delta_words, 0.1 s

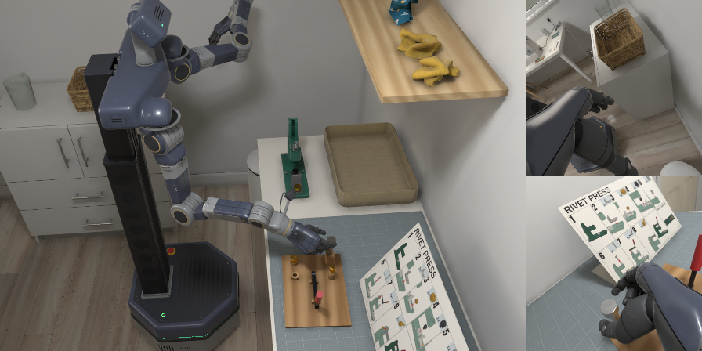R 168 1228 1103, 70 58 42, 51 0 -86, 27, tips 15 18 125, 15 75 126, 6 44 74, -10 40 66, -21 39 60. L -212 1072 2180, 5 99 13, 97 -7 22, 96, tips 15 12 123, 21 -106 124, 4 -106 125, -13 -107 122, -28 -104 102. Base. Camera 1359, -2 65 76, 100 3 0

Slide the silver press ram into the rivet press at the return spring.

R right 5 down 11 away 3 tipaway 0 open 1t500500500m500500500r500500500l500500500 L right 0 B500500500
